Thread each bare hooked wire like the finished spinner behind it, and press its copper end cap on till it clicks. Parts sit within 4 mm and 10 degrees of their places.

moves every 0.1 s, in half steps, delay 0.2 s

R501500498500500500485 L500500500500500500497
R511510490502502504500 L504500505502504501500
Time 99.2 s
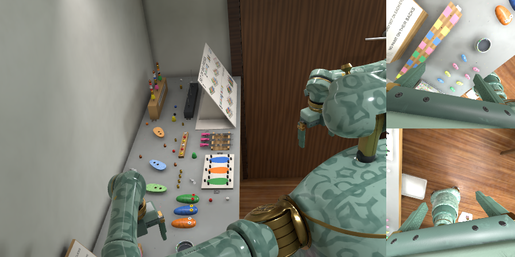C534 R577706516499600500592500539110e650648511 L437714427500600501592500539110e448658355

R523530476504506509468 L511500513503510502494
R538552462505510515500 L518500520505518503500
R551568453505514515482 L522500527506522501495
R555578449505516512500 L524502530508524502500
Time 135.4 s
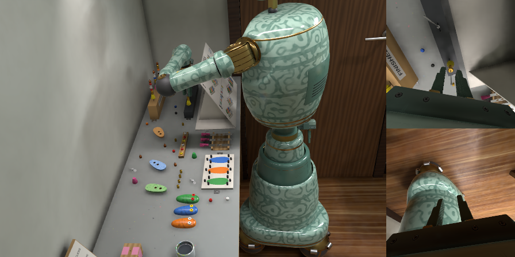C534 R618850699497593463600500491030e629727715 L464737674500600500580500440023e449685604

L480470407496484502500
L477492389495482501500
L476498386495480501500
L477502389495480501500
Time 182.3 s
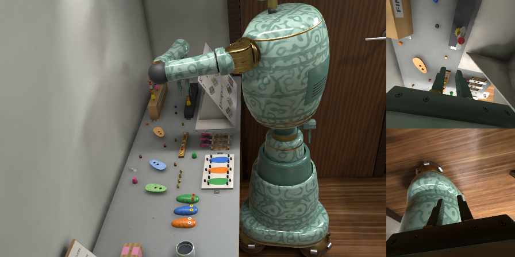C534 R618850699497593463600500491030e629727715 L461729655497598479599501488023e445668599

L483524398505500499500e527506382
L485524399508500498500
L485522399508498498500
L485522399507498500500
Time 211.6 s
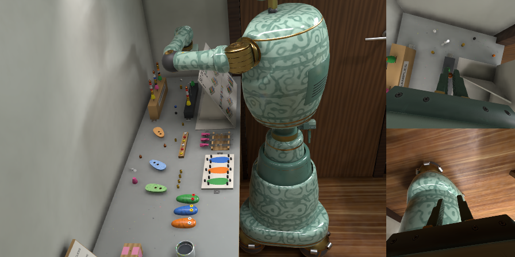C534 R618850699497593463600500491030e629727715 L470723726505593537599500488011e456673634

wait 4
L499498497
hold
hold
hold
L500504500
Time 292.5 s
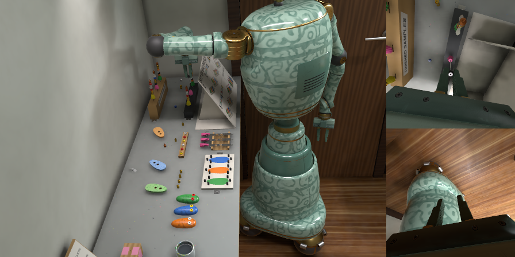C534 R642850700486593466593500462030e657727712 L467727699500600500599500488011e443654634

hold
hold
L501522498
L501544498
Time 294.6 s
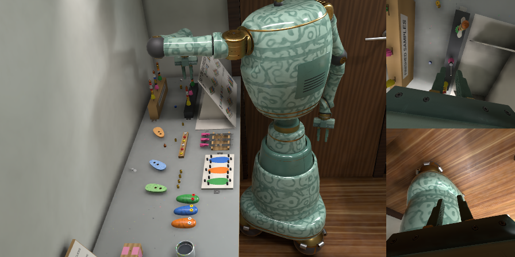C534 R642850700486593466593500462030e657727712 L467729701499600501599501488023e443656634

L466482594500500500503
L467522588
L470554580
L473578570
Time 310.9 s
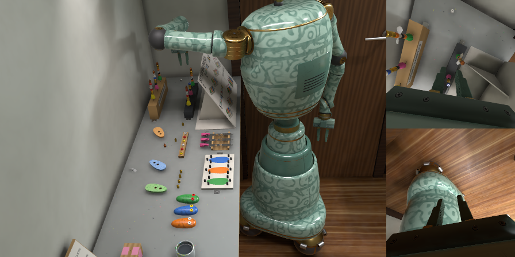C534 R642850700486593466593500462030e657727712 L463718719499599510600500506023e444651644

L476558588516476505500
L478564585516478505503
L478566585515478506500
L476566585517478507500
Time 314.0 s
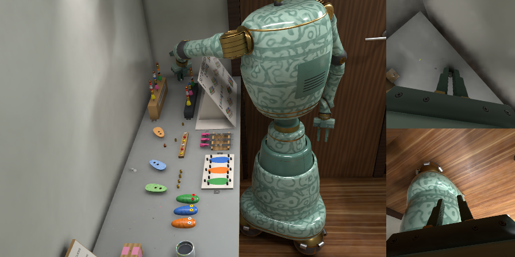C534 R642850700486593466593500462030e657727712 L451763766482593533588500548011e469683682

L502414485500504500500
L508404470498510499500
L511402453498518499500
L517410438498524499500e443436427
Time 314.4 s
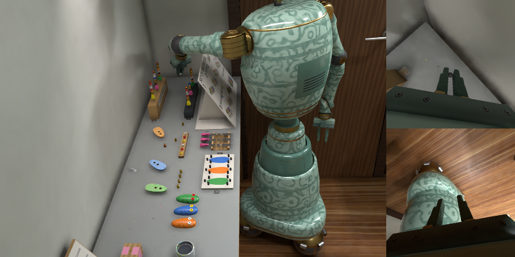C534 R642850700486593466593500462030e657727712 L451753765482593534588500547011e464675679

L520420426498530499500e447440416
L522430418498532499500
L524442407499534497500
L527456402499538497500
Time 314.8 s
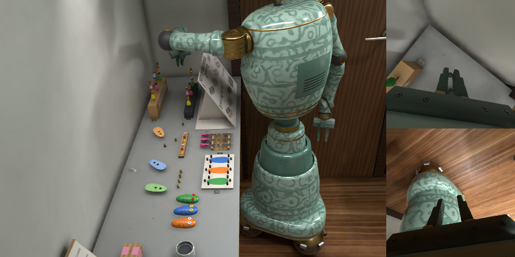C534 R642850700486593466593500462030e657727712 L455732751489593536596501529011e452662665

L526468400498540499500
L526478400498540499500
L527486398498540499500
L527490398498540499500
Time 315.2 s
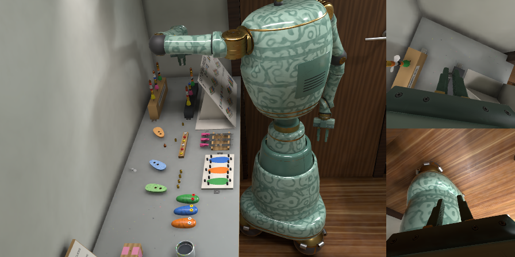C534 R642850700486593466593500462030e657727712 L460723731499592538600500503011e444657644

L527490398498538499500
L525494406499536497500
L520504426498530499500
L514514452498520499500
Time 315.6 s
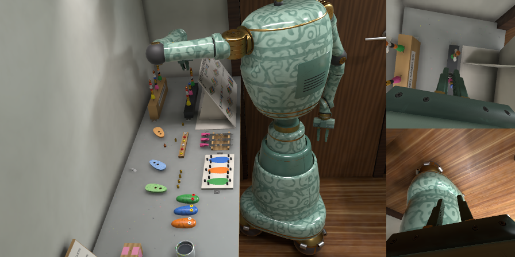C534 R642850700486593466593500462030e657727712 L465721710509593537597501475011e442658623

L507514476498510499500
L503508490
L500502496
hold
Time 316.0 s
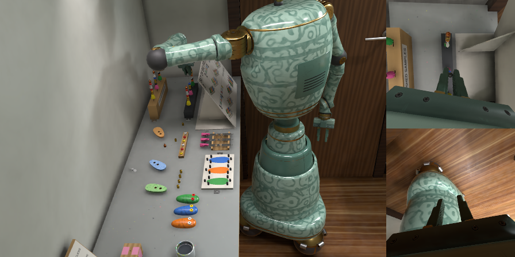C534 R642850700486593466593500462030e657727712 L467723701514593535593500464011e444660612

hold
hold
L500504500
L500510500
L500512500
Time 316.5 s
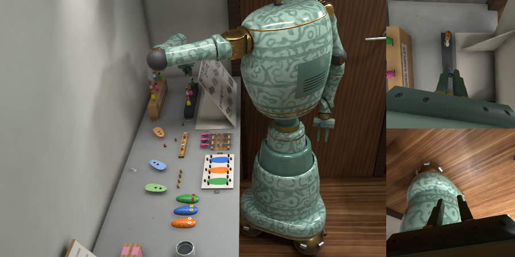C534 R642850700486593466593500462030e657727712 L467723701514593535593500464011e444660612

L500512500
L501512498
L501512498
L500508500
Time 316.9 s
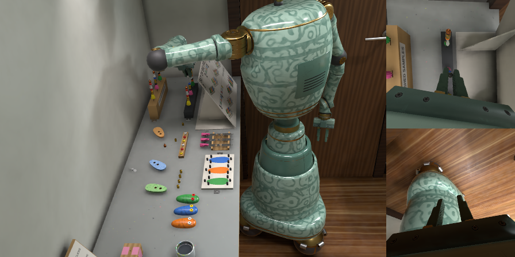C534 R642850700486593466593500462030e657727712 L467726701514593535593500464011e444660612

hold
hold
hold
L501512498
L501524498
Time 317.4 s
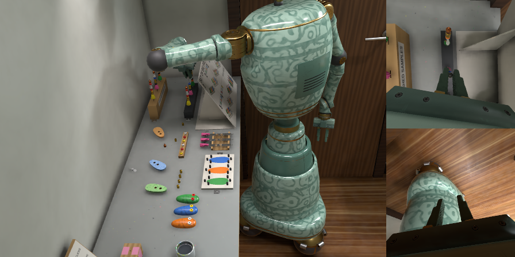C534 R642850700486593466593500462030e657727712 L467727701514593535593500464011e444661613

L500526500
L500520500500500500512
L503512499
hold
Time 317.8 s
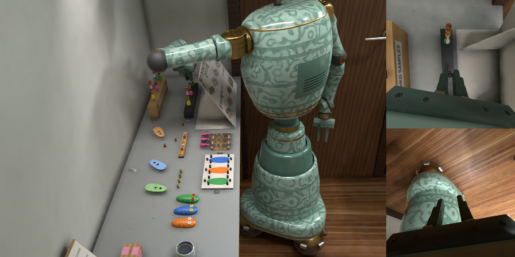C534 R642850700486593466593500462030e657727712 L467731701514593535593500464011e444662613

hold
L500500500
hold
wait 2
L498472496
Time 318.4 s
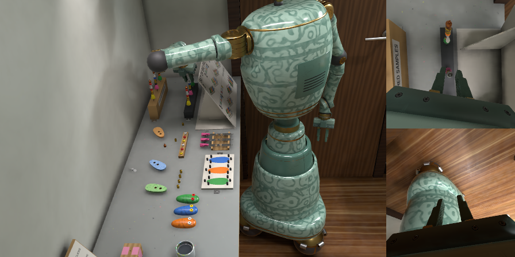C534 R642850700486593466593500462030e657727712 L468733701514593535593500464023e444663614

L490448489500496500500
L464456463499488502500
L437482433497478501500
L423498418497472501500
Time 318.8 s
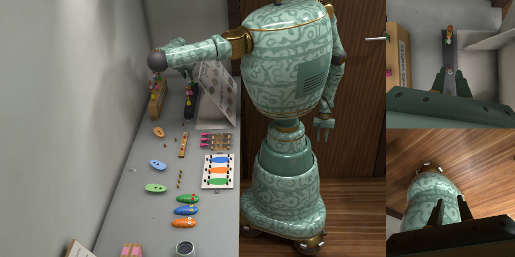C534 R642850700486593466593500462030e657727712 L466726699513593535594500466023e444661612

L422502415497470501500
L426506413497472501500
L429506412497472501500e545506427
L432508410497470501500e545510431
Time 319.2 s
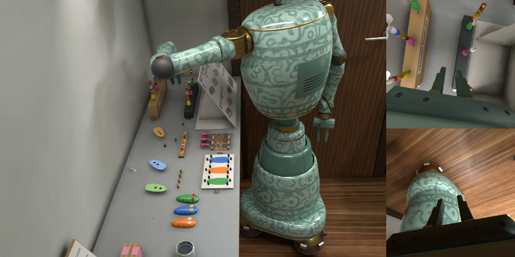C534 R642850700486593466593500462030e657727712 L450726682505593535599500485023e450661594

L439512406496470500500e545510436
L444514402496470500500e547506439
L449518401497470501500e550508446
L455520399497472501500e551506449
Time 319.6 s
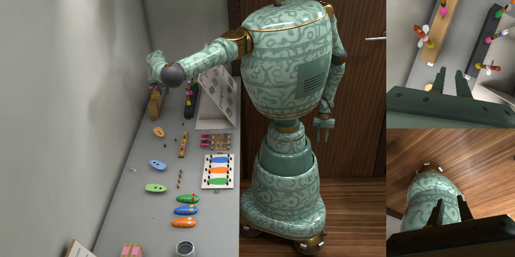C534 R642850700486593466593500462030e658727713 L437728666499594534600500504023e459663579

L459522395496472500500e549504457
L462522394496472500500e548504461
L462522394496470500500e545504466
L461522396498470499500e543506470
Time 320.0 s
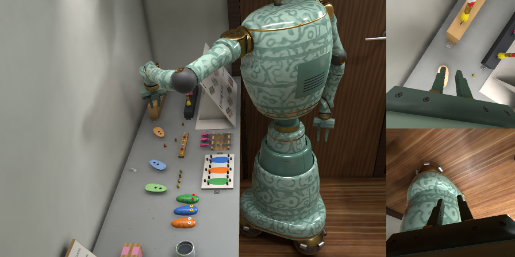C534 R642850700486593466593500462030e657727712 L426732642492595531596500527023e470664568

L461522396498470499500e534504478
L463522393496472500500e533502480
L465522394496472500500e524506486
L464522395497470498500e520506489
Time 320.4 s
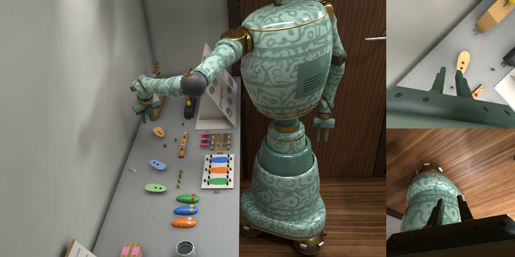C534 R642850700486593466593500462030e657727712 L418737620486595527588499547023e479665562

L463522397498470499500e513510494
L462524394498470499500e509510496
L463524393496472500500e499512502
L466522396496472500500e493512505
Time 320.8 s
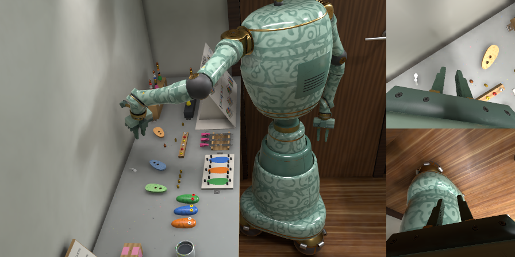C534 R642850700486593466593500462030e657727712 L410742598482596522576499565023e483666559

L466520404497474498500e488516509
L474522425498478499500e483518513
L482524452497486501500
L490514478497494501500
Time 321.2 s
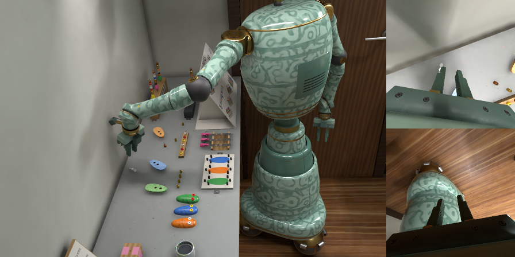C534 R642850700486593466593500462030e657727712 L402747576480597517562499578023e482670560

L495504493
hold
hold
L502500501
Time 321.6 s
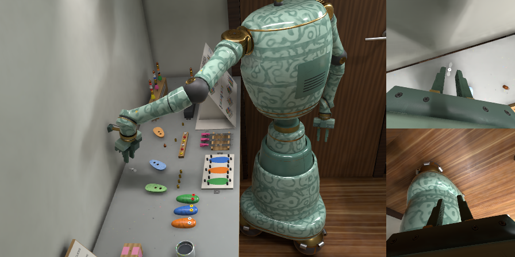C534 R642850700486593466593500462030e657727712 L400750572479597515559500581023e480672562

hold
L500502500
L500518500
L500538500500502500500
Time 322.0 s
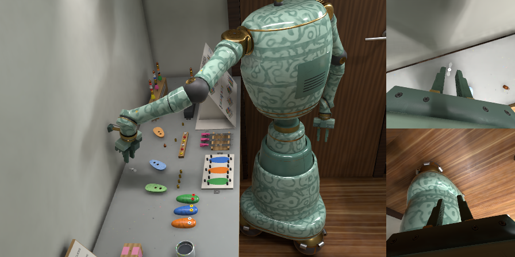C534 R642850700486593466593500462030e657727712 L401750572479597515559500581023e480672562

L502548501500504500500
L501548503
L502540501500502500500
L500528500
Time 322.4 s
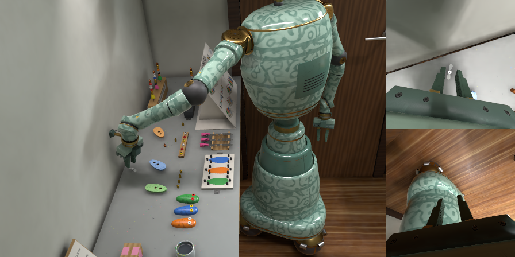C534 R642850700486593466593500462030e657727712 L401758572480597515560500580023e478675563

L500516500
L500506500
hold
hold
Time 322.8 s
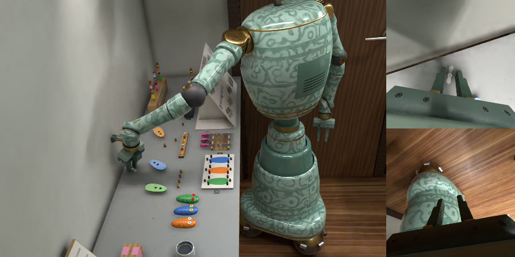C534 R642850700486593466593500462030e657727712 L400763572480597516561500579023e477678565

L500500500500500500477
hold
hold
hold
hold
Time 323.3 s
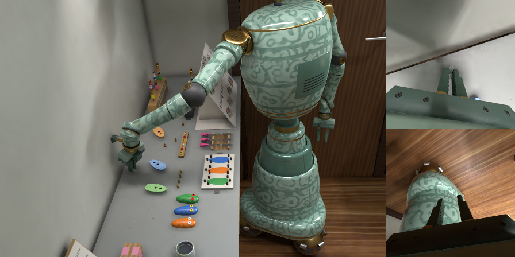C534 R642850700486593466593500462030e657727712 L400763572480597515561500579009e477679565

hold
L500472500
L502444504
L511428520500504500500
L521428543500510500500
L534446569500516500500e529468478
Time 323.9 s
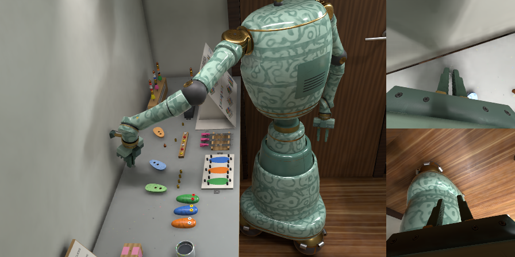C534 R642850700486593466593500462030e657727712 L400758572479597515561500580009e478675564

L544466588501520498500e522480485
L546476596503522499500
L547478597501524498500
L549478598501524498500
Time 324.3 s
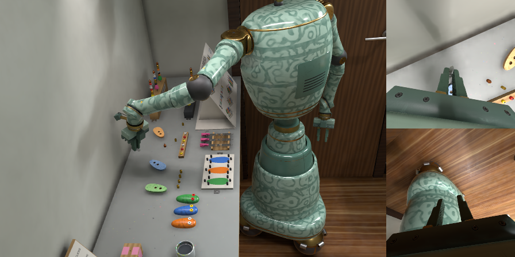C534 R642850700486593466593500462030e657727712 L408746588481597517570501572009e483668559

L549480598501522498500e497490501
L547480597503522499500
L547478597502522501500
L547478597500522500500e477490512
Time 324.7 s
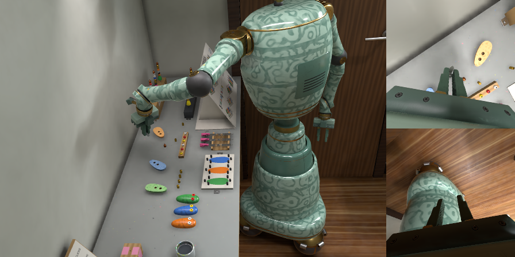C534 R642850700486593466593500462030e657727712 L418742608485597520580500559009e484664559

L547478597501522498500e472496516
L546478596501522498500e464496523
L546478596501524498500e459496527
L546478596500524500500e453496533
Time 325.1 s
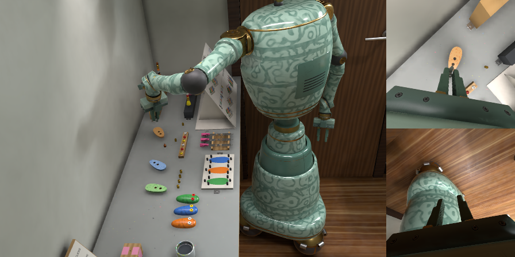C534 R642850700486593466593500462030e657727712 L428737628488597523589500546009e479662561

L547480594500522500500e449496540
L547478594500522500500e447502548
L547478594501522498500
L546478596501522498500
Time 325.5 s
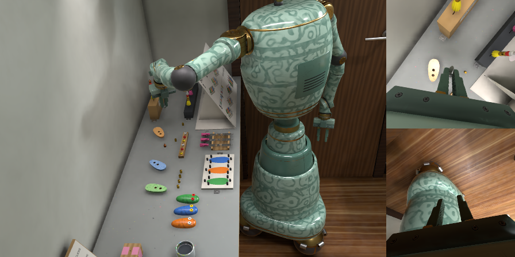C534 R642850700486593466593500462030e657727712 L438733648492597524595501531009e470661568

L546478596500522500500
L546478596502522501500
L548478595503522499500
L548476595501522498500
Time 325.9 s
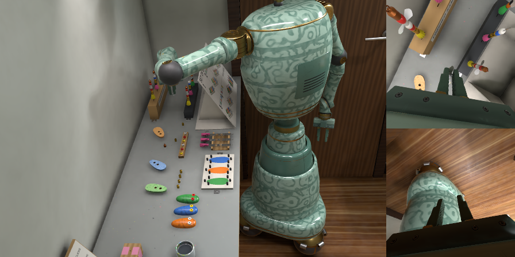C534 R642850700486593466593500462030e657727712 L447729666496597525599500517009e457661581

L547478594500522500500
L545480593500522500500e462492601
L541482589502520501500e472488599
L532494568502514501500
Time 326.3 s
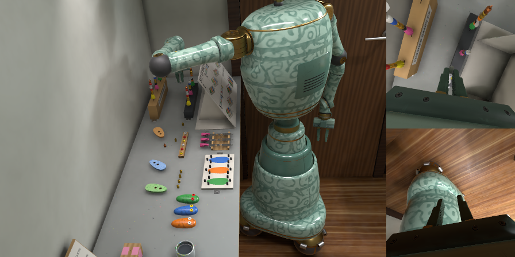C534 R642850700486593466593500462030e657727712 L459724688500597525600500499009e447661600

L521508540500510500500
L511508518
L505504507
hold
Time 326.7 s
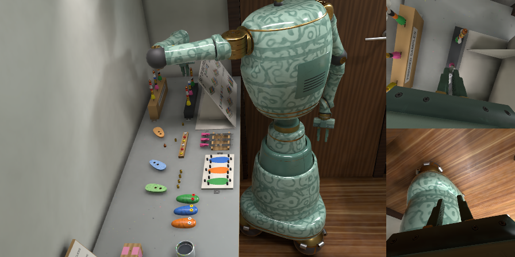C534 R642850700486593466593500462030e657727712 L464723701503597525599500489009e443660617

hold
hold
L509502496
L516504496
L514506496
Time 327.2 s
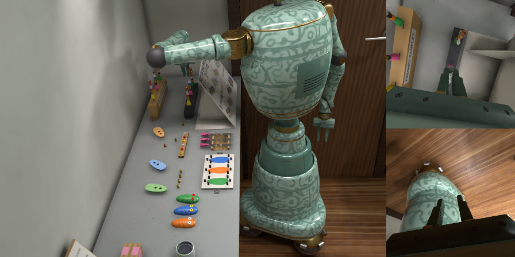C534 R642850700486593466593500462030e657727712 L465724701503597525599500489009e443660618

L505508499
L502510501
L500510500
L500508500
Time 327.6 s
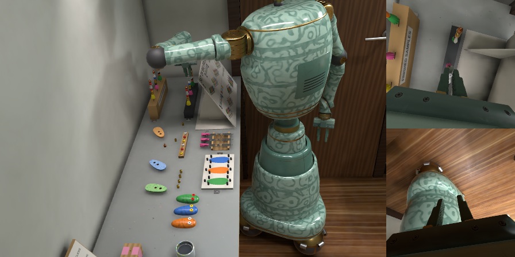C534 R642850700486593466593500462030e657727712 L467725700503597525599500489009e443661619

L500506500
L499506502
L500506500
hold
